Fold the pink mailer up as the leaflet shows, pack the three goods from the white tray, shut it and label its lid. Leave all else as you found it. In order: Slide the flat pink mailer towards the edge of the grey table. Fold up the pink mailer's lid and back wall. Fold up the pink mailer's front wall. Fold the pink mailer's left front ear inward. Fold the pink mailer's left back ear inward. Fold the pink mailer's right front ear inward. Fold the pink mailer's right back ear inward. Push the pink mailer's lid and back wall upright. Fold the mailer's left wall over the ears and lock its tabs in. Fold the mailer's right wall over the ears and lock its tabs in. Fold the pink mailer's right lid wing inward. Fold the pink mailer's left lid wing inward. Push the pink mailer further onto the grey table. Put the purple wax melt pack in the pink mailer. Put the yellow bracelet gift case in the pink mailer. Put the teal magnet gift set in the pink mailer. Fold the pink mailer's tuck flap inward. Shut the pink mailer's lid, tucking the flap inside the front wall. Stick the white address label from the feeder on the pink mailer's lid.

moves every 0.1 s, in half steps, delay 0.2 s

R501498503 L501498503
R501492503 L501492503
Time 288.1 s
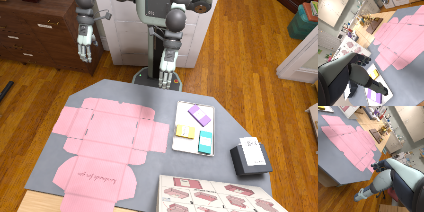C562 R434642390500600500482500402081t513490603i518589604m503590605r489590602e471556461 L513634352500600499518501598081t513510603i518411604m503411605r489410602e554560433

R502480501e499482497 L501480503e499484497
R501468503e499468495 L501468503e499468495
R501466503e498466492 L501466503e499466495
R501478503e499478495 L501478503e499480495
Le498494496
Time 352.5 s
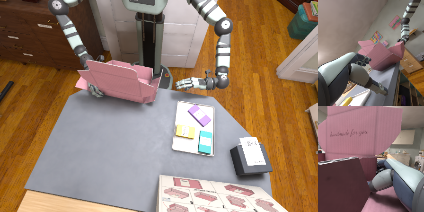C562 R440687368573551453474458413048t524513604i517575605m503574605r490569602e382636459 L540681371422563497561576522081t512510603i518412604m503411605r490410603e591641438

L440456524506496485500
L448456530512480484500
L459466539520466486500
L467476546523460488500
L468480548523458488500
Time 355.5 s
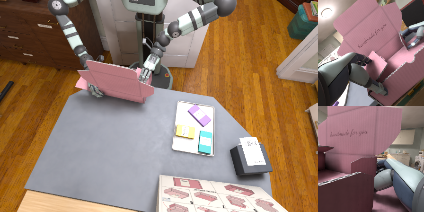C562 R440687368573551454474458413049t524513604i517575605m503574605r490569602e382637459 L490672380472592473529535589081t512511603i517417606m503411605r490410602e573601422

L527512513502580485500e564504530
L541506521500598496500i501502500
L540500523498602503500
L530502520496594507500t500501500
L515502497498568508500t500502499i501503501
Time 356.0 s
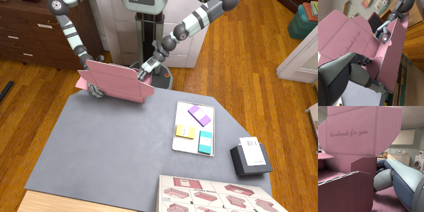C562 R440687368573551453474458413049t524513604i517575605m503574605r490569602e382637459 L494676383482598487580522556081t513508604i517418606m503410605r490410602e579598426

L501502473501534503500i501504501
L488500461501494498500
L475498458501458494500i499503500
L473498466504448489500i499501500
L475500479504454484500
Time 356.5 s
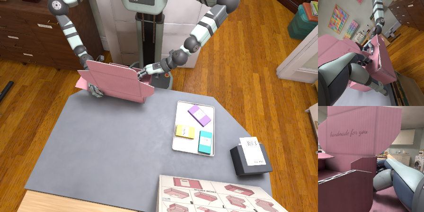C562 R440687368573550453474458413049t524513604i517575605m503574605r490569602e382637459 L497676380474597496596526514081t513510603i519419606m503410605r490410602e578600425

L482502487507466479500i499500500
L491506492511476476500
L494506494511480476500e452482487
L496508495512486479500i499501500
L498508496509490484500i499496500r499501500
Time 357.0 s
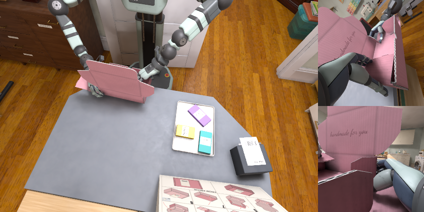C562 R440687368573550453474458413048t524513604i517575605m503574605r490569602e382637459 L492676374492600496587509549081t512512602i518420606m504410605r490410602e568594422

L498506499506494490500t502496502i500493499
L498504499504496493500t503495502i501492498
Lt503494502i501495498r498502500
L500502500t503494502r497501500
Lt505493502
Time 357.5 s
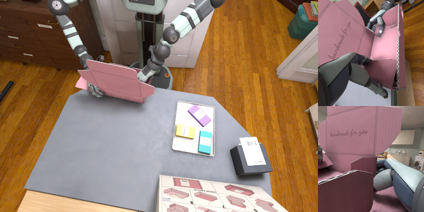C562 R440687368573551453474458413048t524513604i517575605m503574605r490569602e382637459 L492677374504600503582495557081t511513602i517414605m503410605r491409602e560592420

Lt503493503i500499500m500501500r497503501
L500502500502502501500t501496502i500502500m500505500r499506501
L500504500501508503500t500498501i500503500r499507501
L501506498499510502500m500505500
L501506498500510500500t501499501i500504500m500505500r499506501
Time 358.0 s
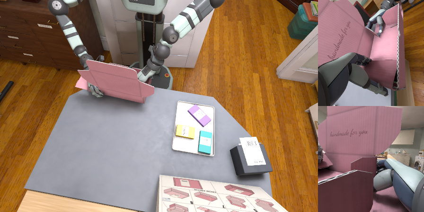C562 R440687368573550453474458413048t524513604i517575605m503574605r490569602e382637459 L492677374504600503583495556081t512511603i518415606m503412605r490410601e560592420

L501506498500510500500i500504500m500505500r499506501
L501508498497510501500i500504500m500505500r499506500
L502508497496510502500i500504500m500505500r500506500
L502506497496510502500i500503500m500505500r500506500
L503506495496512502500i500504499m500505500r500507501
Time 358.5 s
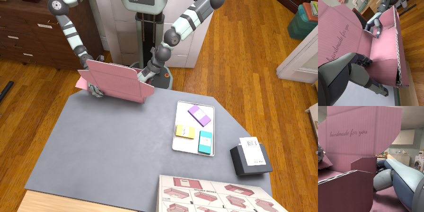C562 R440687368573550453474458413048t524513604i517574605m503574605r490569602e382637459 L492678372503600500588497548079t513512603i517422606m504419605r489416602e560593420

L503508495494514503500i500503500m500505500r500507501
L503508495494516503500i500504500m499500500r500501500
L501508494495516504500i500506500
L501508494494520506500i500505500m500498500
L503508495494528506500i500505500
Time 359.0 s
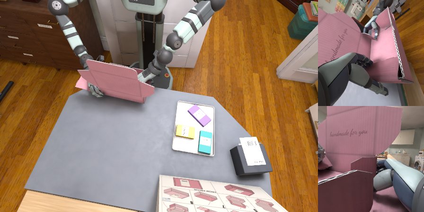C562 R440687368573550453474458413048t524513604i517574605m503574605r490569602e382637459 L492679371500600495593502537072t513511603i517427605m504425605r490423602e562595419

L503506495494532506500t500496501i501500500r500501500
L501506494493532508500t500487503i500504500m500503500r500502500
L501508494493530508500
L502508492494530506500i500505500r500502500
L503508490495530504500t500495500m500502500r500502500
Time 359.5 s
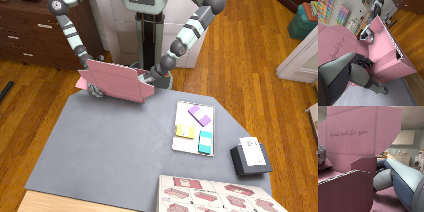C562 R440687368573550453474458413048t524513604i517574605m503574605r490569602e382637459 L491681368492599490599509512067t513507604i518431605m504423605r490422602e562599418

L503508490495528504500t500497500
L503510490494520499500i500503500r500502500
L502510488491510492500t500498500i499504500m500502500
L501510487489502487500r500502500
L500508488488500484500
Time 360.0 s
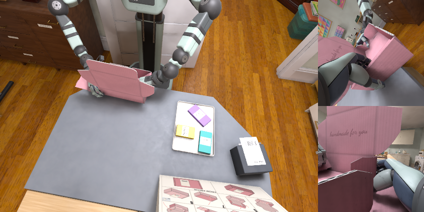C562 R440687368573550453474458413048t524513604i517574605m503574605r490569602e382637459 L492683366486598488598512486054t513497606i518433605m504427605r490424602e558603416

L502504492491498488500t500499500i500504500m500501500
L505502496m500501500r500502500
L507500495t500499499i500504499m500502500
L506500497498500499500
L505498499t500499499i500504499r500502500
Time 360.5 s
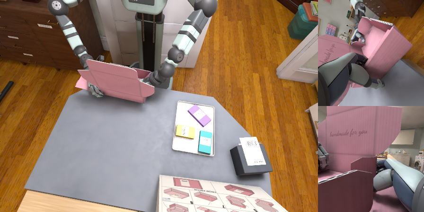C562 R440687368573550453474458413048t524513604i517574605m503574605r490569602e382637459 L492685363496598480599501485050t513495606i518435606m504428605r490426602e553600416

L505496499t500497500i500506500m500503500
L505496499t500496500i500507500m500503500
L504494500i499508500m500504500r500501500
L504494500t500496500i499508499m500504500
L504494500t500496500i499509499m500504500r500501500
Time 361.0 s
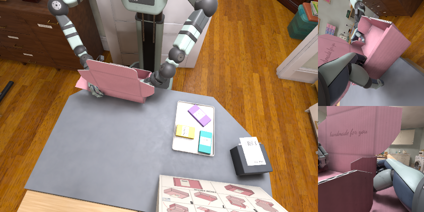C562 R440687368573550453474458413048t524513604i517574605m503574605r490569602e382637459 L493684362497598479599500485045t513492605i518437606m504432605r490429602e554600416

Lt500494499i500509498m500504499r500501500
L503496502t500493498i500510498m500505499r500502500
L503496502t500492498i500512498m500505499
L503496502t500492499i500512498m500505500
Lt500492499i499513497m500505500r500502500
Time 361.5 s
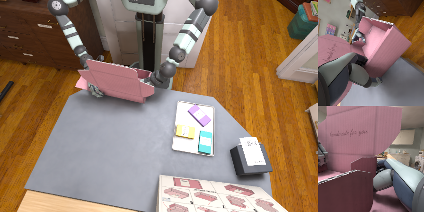C562 R440687368573550453474458413048t524513604i517574605m503574605r490569602e382637459 L493683362497598479599500485033t513485604i518441605m504438604r490430602e554599416

Lt500492499i499514497m500505500
Lt500492498i499515496m500505499r500502500
Lt501492498i500516496m500505499r500502500
Lt501490497i500517495m500506499
Lt501488497i499518495r500502500
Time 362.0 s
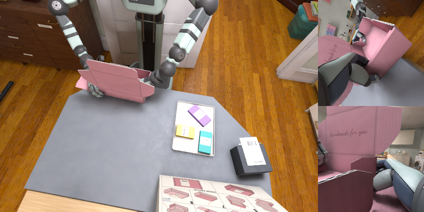C562 R440687368573550453474458413048t524513604i517574605m503574605r490569602e382637459 L493682362496598479599500485019t513476603i518445606m504445604r490433602e554599416

Lt501487496r500502500
L505502499t501486496i498518494r500503500
Lt501485495i499519493m500505498
L505504499t501484495r500503500
Lt502483494i499520492m500506498r500503500
Lt502482494i499521492
L506506497t502481493r500503500
Lt502480493i499522492m500506498r500503500
Lt501478492i496522491r500503500
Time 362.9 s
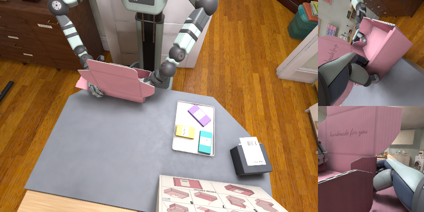C562 R440687368573550453474458413048t524513604i517574605m503574605r490569602e382637459 L493682362496598479599501485017t514476603i519447607m504446605r490439602e554599416

Lt501477491i495523490r500503499
Lt500476490i492523490m500506498r500503499
Lt500475489r500503499
hold
Lt504476490m501508497r500502500
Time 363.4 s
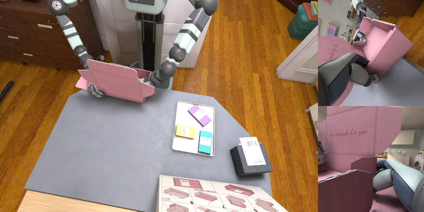C562 R440687368573550453474458413048t524513604i517574605m503574605r490569602e382637459 L493682362496598479599501485017t513476603i517447607m503446605r490444601e554599416

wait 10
L504504498
hold
Lm500507497r500502500
hold
hold
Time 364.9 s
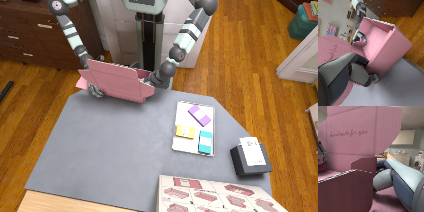C562 R440687368573550453474458413048t524513604i517574605m503574605r490569602e382637459 L493682362496598479599501484017t513476603i517447607m504446605r490446601e554599416

hold
hold
hold
hold
L503504499
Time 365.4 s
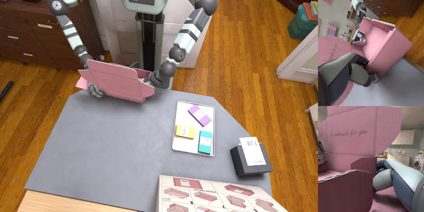C562 R440687368573550453474458413048t524513604i517574605m503574605r490569602e382637459 L493682362496598479599501484016t513476603i517448606m503447604r490447601e554599416

hold
hold
hold
Lm500504499r500502500
hold
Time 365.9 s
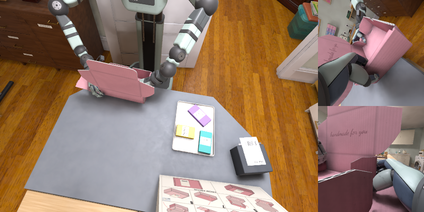C562 R440687368573550453474458413048t524513604i517574605m503574605r490569602e382637459 L493682362496598479599501485013t513475603i517450606m503449603r490447601e554599416

L500500500t504474489i499524490m500507499
hold
hold
Lt504475489i498521491m501507498r500502500
hold
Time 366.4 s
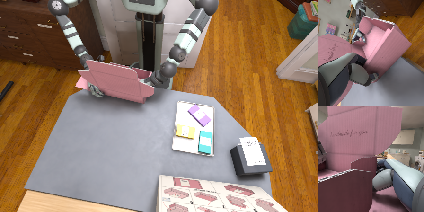C562 R440687368573550453474458413049t524513604i517574605m503574605r490569602e382637459 L494683362497598479599500485004t513471602i517456605m503453603r490449601e554599416

L498502503497500501500t504478491i498519491m501505498
L501504510483498502500t503482494i498516493m500503499e520498505
L504504516468496503500t503484495i498513494m500502499
L507506520463496504500t503486495i498512495m500501499
L507508520460494505500t503487496i498511495m500501499
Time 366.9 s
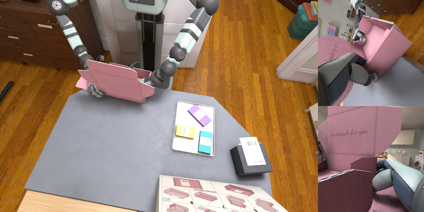C562 R440687368573550453474458413049t524513604i517574605m503574605r490569602e382637459 L494682362496596474599500486004t513473603i518457606m504455604r490451601e556598417

L506512517460494505500t503488497i497510496r500499501
L505512512463496504500t504490497i501510496m500501500
L504516509470498504500t504489497
L503520506477498503500t505489496r500501500
L503524506484500500500t505490497
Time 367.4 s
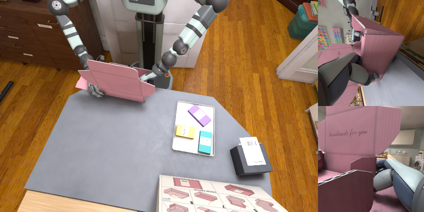C562 R440687368573550453474458413049t524513604i517574605m503574605r490569602e382637459 L494683364494580441600500490006t512473604i517457606m504454604r490450602e565597420

L504526505489500499500t505491497
L504528505
L502528504498500499500
L502532504
L504536505t501490498
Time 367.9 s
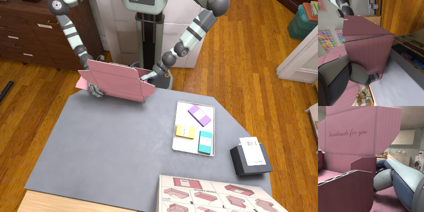C562 R440687368573551453474458413049t524513604i517574605m503574605r490569602e382637459 L494685365493571430600501491006t512474603i519457606m504454604r490451602e567601419

L505536503
hold
hold
R499502497500500500500 L505532503t503490497i498508497
hold
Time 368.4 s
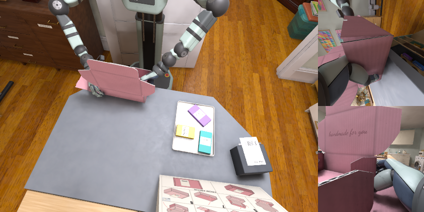C562 R440687368573550453474457413049t524513604i517574605m503574605r490569602e382637459 L494685365492572431600502491006t511475604i519458605m504454604r490451602e566601419

hold
hold
hold
R498502499500500500500
hold
Rt494496500i500497500m500497500
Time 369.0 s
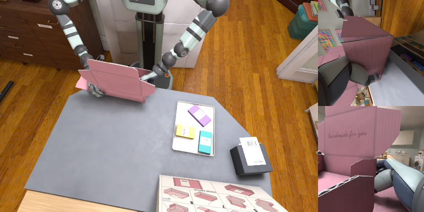C562 R440685368573549453473457414052t520510605i517574605m503574605r490569602e382637459 L494685365492572431600502491006t510475603i518458606m504454604r490451602e566601419

Ri501500500m501500500r500506500
Ri500497500m500498500r500502500
R498502499500500500500r500497500
Ri500498500r500494500
R499502497
hold
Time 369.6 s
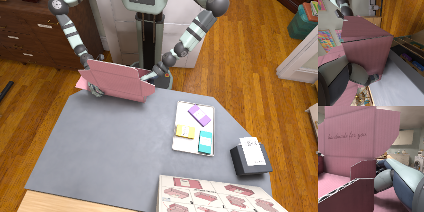C562 R440685368573549452472457414052t517508605i517572605m503573605r490571602e382637459 L494685365492572431600502490006t510475603i518458605m504454604r490451602e566601419

L505526503t502493499i499505498
R500504500t496497499i500501500m500501500r500503500 L505512503t500498500i500501500
Rt496496499i500503500m500503500r500508500 L505498503t500501500i500499500m500499500
Ri500504500m500504500r500510500 L503486502r500499500
Rt494496500i500504500 L502478504t500501500m500499500r500498500
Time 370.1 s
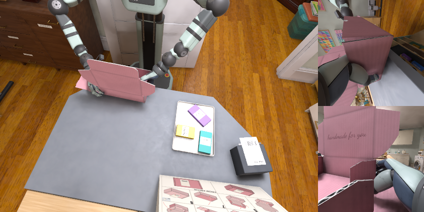C562 R440685367573548452472458414053t518506605i518572605m503573605r490568602e382636459 L494685365493572431600501490007t510475604i518457606m504454604r490451602e566601419

Rt493496500 L501476505t500502500i500501500m500499500
Rt492495500 L503474506503500499500t500505500i500498500m500496500r500495500
Rt492495499 L507466508518506497500t501508500i500493499m500491500r500492500
R499504502501500503500t491495499 L508452509532512493500t502510501i499484498m500488501r500491500
R494504499502498508500t491494499 L512440511539514492500t502511501i499478497m500487501r500490500
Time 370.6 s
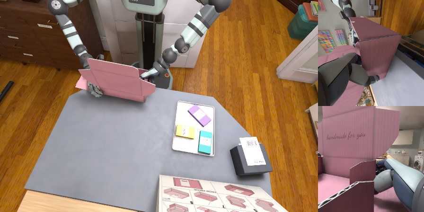C562 R440684367573548452472457414058t517505605i518576605m503576605r490577602e381636459 L495680366493573432599501490013t510478604i518454607m504451604r490448602e568597421

R486500497502500508500t490494499 L506440517543510493500t501512500i499479497m500487500r500489501
R468488496t489494499 L479452525553498491500t501512500i500486500m500487500r500488501
R447480495 L448470523561486491500t501512500i500490501m500488500r499487500
R422480504498498503500t493497499 L421492510563480490500m500491500
R413482515493490508500t501501500 L419522500553482491500t500504500
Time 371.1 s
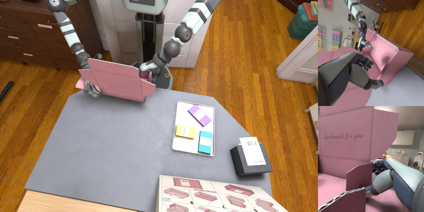C562 R436682366571552453474458413063t510500604i518576605m503576605r490577602e380633460 L493666371494595470599501485052t512495604i517429604m504432605r490431603e564585425

R431480528483472518500t506503500 L444560498530490496500t499500500r500498500
R455476543473454526500t506504501 L474586497t500498500
R472472560471448530500t505502500 L494586499499498502500t500497500
R481472574470448532500 L500572500t500497500e487554486
R483472582470448532500 L501552503e493546489
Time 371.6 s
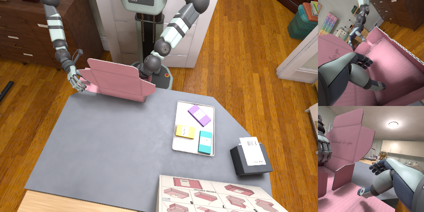C562 R418677374573557463502444417062t511502604i518576605m503576605r490577602e374628467 L478680371500600501600500496062t512500605i518425605m504425605r489424602e545596416

R485472586470448532500 L501534503
R490474582472448532500 L502516501
R492480574472446532500 Lm499499501
R492484555473448531500 Lt500497500m499498501
R488494541475452527500
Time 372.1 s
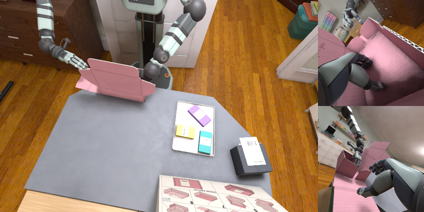C562 R413671396567571480556434450061t513502604i518576605m503576605r490577602e369619473 L478688371500600499600500496061t513499604i517425605m504426604r489424602e543604414

R483520525479464516500 Lm499497501
R482546511487480502500 Lt500496500
R485570505496492495500
R496576502499498495500 Lt499496501
R510560499 Lt499495501m498497502
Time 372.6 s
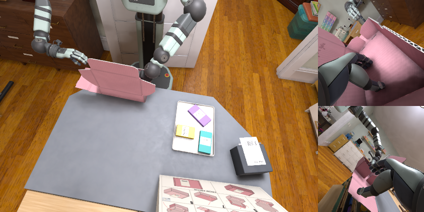C562 R408677405561578486576437483061t513502604i518576605m503576605r490577602e371621471 L478688371499600500600501496061t513499604i517424605m504425605r489424602e543604414

R522534494 Lm498496502
R538508490 Lt499494501
R544496491
R529494494 Lm498495501
Lt499494500
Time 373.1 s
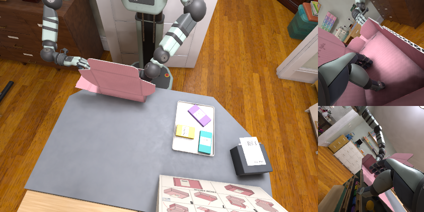C562 R413687404563577486575436484061t513502604i518576605m503576605r490577602e374632468 L478688371499600499600501496061t513498605i517424605m504426605r489424602e543604414

Rt500501501
Lt500497500i500501500m499498500
R500498500t500503500i500497500m500497500r500498500 L503518502t500493500i500504500m500501500
R499498502t500501500i500495500m500495500r500495500 L503522502502500501500
R496496502501502503500t500499500i500495500 L505526503t500494500i500502500
R496492502t500498500i500495500m500495500r500495500
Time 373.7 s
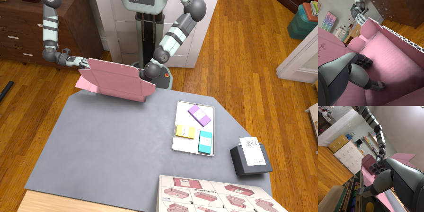C562 R415687403563577486575436484062t513501605i518576605m503576605r490576602e374630466 L478688371499600499600501496061t513499604i517426605m503425605r489424602e543604414

R499490502501500503500t500499500i500495500m500495500r500495500 Lt499494501i500499501m500499501
R500490500502500504500i500495500m500495500r500495500 Lt499495501
R503486499501500505500i500495500m500495500r500495500 Li500499500
R506478497501500510500i500495500m500495500r500495500e493454500 Lt499496500
R507470495504500514500i500495500m500495500r500495500 Lt499495500
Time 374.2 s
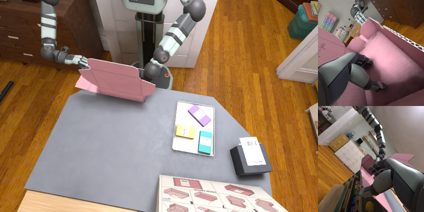C562 R414685404561578486576438483054t513501604i518568605m503568605r490569602e373626467 L477688371499600499600501496061t513500604i518427606m504426605r489424602e543605414

R509462492504500516500i500495500m500495500r500495500
R514458487504500516500i500495500m500495500r500495500
R519458483505500519500i500495500m500495500r500495500 Lt499496500
R521460480504500521500i500495500m500495500r500495500
R525460473504500521500i500495500m500495500r500495500
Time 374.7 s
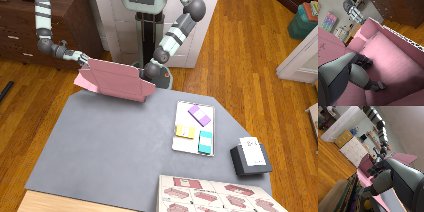C562 R415677403551585488583448481048t513500604i518561605m503561605r490561602e374611466 L477688371499600499600501496061t513500604i518427605m504426605r489424602e543605414

R527462469504500521500i500495500m500495500r500495500
R531466467506500522500i500495500m500495500r500495500 Li500499500
R536468465506500522500i500495500m500495500r500495500
R539472467506500522500i500495500m500495500r500495500 Lt499497500
R540478470504500521500i500495500m500495500r500495500
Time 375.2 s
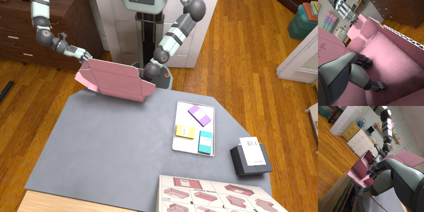C562 R421667396533594492592466479041t514499604i517553605m503553605r490554602e382594461 L477688371499600499600501496061t513500604i518426605m504426605r489424602e543605414

R542482475504498521500i500495500m500495500r500495500
R541486480504500521500i500495500m500495500r500495500
R542492483506500522500i500494500m500495500r500495500
R546496485505500524500t499507500i500498499m500499499r500494500
R553500484505500528500t500515500i500495497m500499498
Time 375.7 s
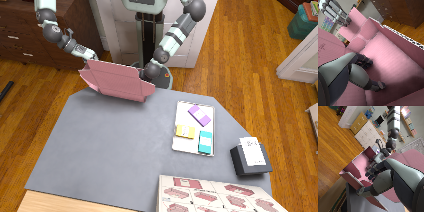C562 R431661389514599497597486478034t513500604i518546606m503546605r490547602e395583454 L477688371499600499600501496061t514500604i518426605m504426605r489424602e543605414

R556504486507500532500t501524499i499491495m501497497 Li500498500
R551508488509500533500t501526497i499490494m501495497
R538510490508500534500i499493496m500496498
R522518494509498537500t501519494i499489496m500489498r500497500
R506526497509498540500m500491499
